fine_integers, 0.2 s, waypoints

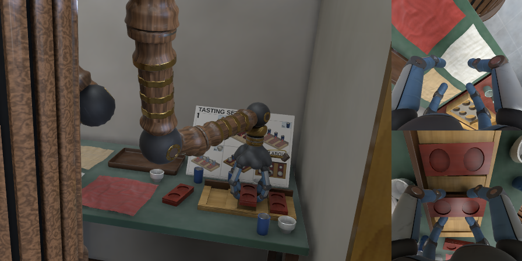R 608 -380 53, 0 0 -100, -82 57 0, 79, tips 0 -50 178, 48 -2 178, -2 49 178, -50 2 178. L 449 301 199, 0 -1 -100, -98 -18 0, 79, tips 0 50 179, 49 0 179, 0 -49 179, -49 0 179. Base. Camera -587 -576 617, 91 31 -28, 34 -94 6
60810,-37964,5267,-14548,27791,-23,7853,0,-4962,17821,4837,-206,17845,-234,4851,17825,-4957,203,17805,44853,30080,19890,24129,-20064,82,7906,0,4963,17920,4904,-1,17866,0,-4903,17867,-4906,-1,17866,0,0,0

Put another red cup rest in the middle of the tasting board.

60841,-37906,4539,-14546,27788,-22,6333,0,-3843,17485,3331,990,17344,943,3347,17323,-3360,-982,17305,44847,30096,19889,24130,-20065,80,7937,0,4959,17926,4944,0,17876,0,-4943,17877,-4944,-2,17875,0,0,0
